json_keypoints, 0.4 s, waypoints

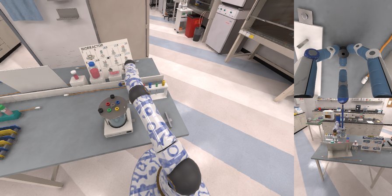R 697 106 17, 0 0 -100, 95 -30 0, 18, tips 0 -17 146, 16 9 146, -15 9 146. Base. Head -12 48. Camera 17 135 690, 66 -14 -74, -21 -98 0
{"arm": {"points": [697.9, 106.0, 136.6, 679.1, 111.7, 16.7, 715.8, 100.2, 16.6], "thumb": [0.0, -16.7, 145.7], "index": [15.7, 8.6, 145.9], "middle": [-14.6, 8.6, 146.1]}, "base": [0.0, 0.0, 0.000], "head": [-0.209, 0.837]}

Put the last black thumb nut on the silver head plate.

{"arm": {"points": [698.0, 106.1, 165.3, 686.3, 109.6, 45.3, 708.9, 102.5, 45.2], "thumb": [0.0, -4.8, 139.9], "index": [0.4, -0.5, 137.1], "middle": [-0.1, 0.0, 137.5]}}
